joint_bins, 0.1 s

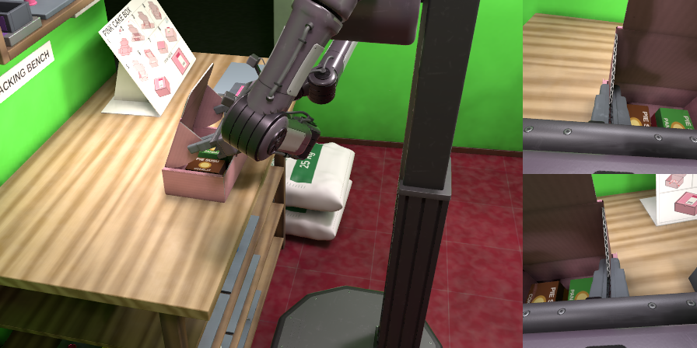R joints 3 30 -77 100 68 -29 25, 417 -95 975, 90 -2 -44, -3 -100 -1, 2. L joints 29 30 -111 96 84 -47 36, 419 96 975, 90 2 -44, 3 -100 1, 2. Torso joints 946. Base. Camera -35 1183 1710, 21 -79 -57, -97 -25 -2

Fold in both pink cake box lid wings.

127 126 125 119 131 141 133 1 118 127 136 120 126 146 129 0 127 128 128 128
